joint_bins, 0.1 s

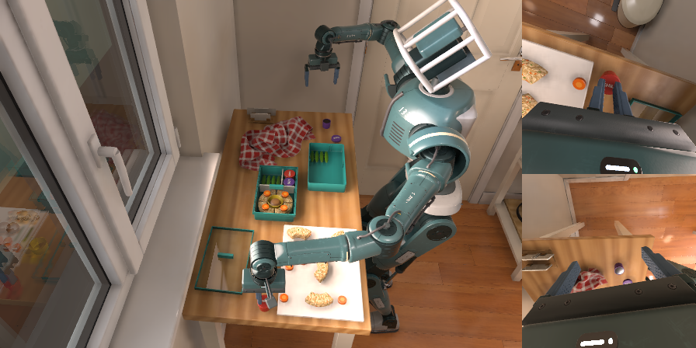R joints 121 84 -109 115 -83 100 -70, 357 -403 152, 0 -1 -100, -98 -19 1, 110. L joints 80 60 -81 51 -94 88 -95, 512 555 45, 0 0 -100, 100 9 0, 16. Torso joints 416. Base. Camera 438 1136 1099, 9 -71 -70, -100 -10 -3

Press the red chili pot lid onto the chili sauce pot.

128 128 128 128 128 128 128 255 130 129 128 130 127 130 129 37 128 128 128 128
